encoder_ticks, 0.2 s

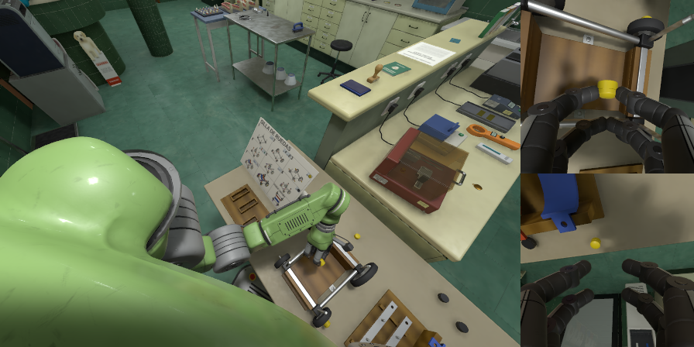R joints 63 2 64 36 117 115 111, 219 -701 137, -31 -30 -90, 80 -59 -8, 32, tips 18 -25 146, 18 24 147, -18 24 147, -18 -24 147. L joints -37 -29 77 58 143 151 148, 282 -81 128, -38 -21 -90, -90 31 30, 15, tips 18 15 146, 18 -16 146, -18 -6 142, -18 5 142. Torso joints 784. Base. Head 30 55. Camera 94 34 791, 49 29 -82, 50 -86 0
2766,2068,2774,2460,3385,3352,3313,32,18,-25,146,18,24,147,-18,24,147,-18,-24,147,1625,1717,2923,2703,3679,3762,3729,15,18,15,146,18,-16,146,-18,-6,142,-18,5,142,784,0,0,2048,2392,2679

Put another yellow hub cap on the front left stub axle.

2767,2068,2774,2461,3387,3351,3313,33,18,-24,146,18,24,147,-18,24,147,-18,-24,147,1624,1717,2923,2703,3678,3762,3730,0,18,-4,136,18,12,132,-18,11,133,-18,-12,133,784,0,0,2085,2392,2679
